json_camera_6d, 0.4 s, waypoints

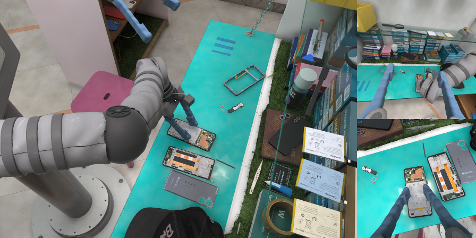R 35 32 941, 44 64 62, -44 76 -48, 38. L -44 -253 718, 76 62 19, -49 75 -45, 124. Camera 848, 0 -54 -84
{"right": {"position": [0.035, 0.032, 0.941], "rotation": [0.782, 0.061, -0.621, -0.438, 0.762, -0.477], "gripper": 0.038}, "left": {"position": [-0.044, -0.253, 0.718], "rotation": [0.423, -0.246, -0.872, -0.493, 0.745, -0.449], "gripper": 0.124}}

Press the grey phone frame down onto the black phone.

{"right": {"position": [0.035, 0.030, 0.933], "rotation": [0.786, 0.057, -0.616, -0.431, 0.765, -0.478], "gripper": 0.038}, "left": {"position": [-0.039, -0.253, 0.722], "rotation": [0.423, -0.246, -0.872, -0.493, 0.745, -0.449], "gripper": 0.124}}
